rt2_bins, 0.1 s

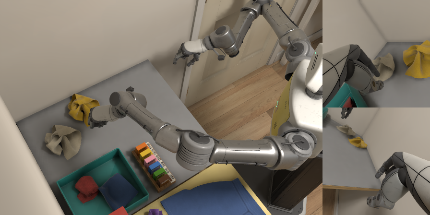R 572 -184 118, 29 10 -95, 90 31 31, 34, tips 13 16 134, 16 85 136, 7 47 81, -11 43 71. L 825 237 135, 18 6 -98, -93 -31 -19, 3, tips 16 -36 134, 17 -64 136, 7 -47 80, -11 -43 71. Base. Camera 452 919 1504, 9 -52 -85, -96 -26 6

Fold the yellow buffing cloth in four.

0 128 128 128 128 128 128 171 128 128 128 128 128 128 128 128 128 128 128 128 132 120 125 129 126 124 249 128 130 129 128 124 130 128 127 129 128 127 128 128 128 128
